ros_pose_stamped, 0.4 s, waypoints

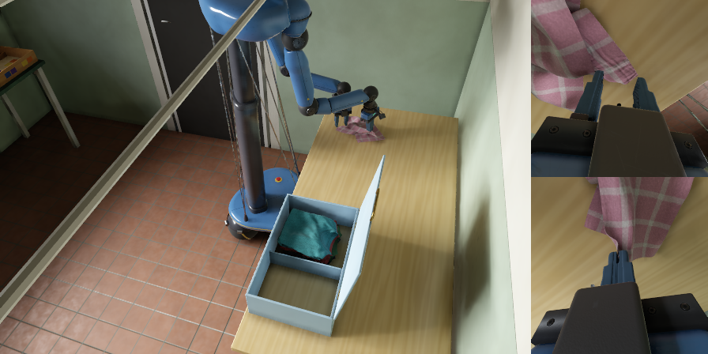R 482 -249 89, 10 0 -99, 91 40 10, 2. L 394 -96 42, 0 0 -100, -99 14 0, 43. Base. Camera -509 -1739 1469, 18 69 -70, 95 -32 -7
right_pose: {position: {x: 0.4819, y: -0.2486, z: 0.0889}, orientation: {x: 0.548, y: 0.835, z: 0.028, w: 0.044}}
right_gripper: {position: 0.0016}
left_pose: {position: {x: 0.3935, y: -0.0958, z: 0.0419}, orientation: {x: -0.654, y: 0.757, z: 0.000, w: 0.002}}
left_gripper: {position: 0.0427}
base: {forward: 0.0000, left: 0.0000, turn_left: 0.000}

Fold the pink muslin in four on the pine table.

right_pose: {position: {x: 0.4819, y: -0.2485, z: 0.0888}, orientation: {x: 0.548, y: 0.835, z: 0.028, w: 0.044}}
right_gripper: {position: 0.0001}
left_pose: {position: {x: 0.3925, y: -0.1028, z: 0.0360}, orientation: {x: -0.570, y: 0.821, z: 0.000, w: 0.002}}
base: {forward: -0.0001, left: -0.0001, turn_left: 0.000}
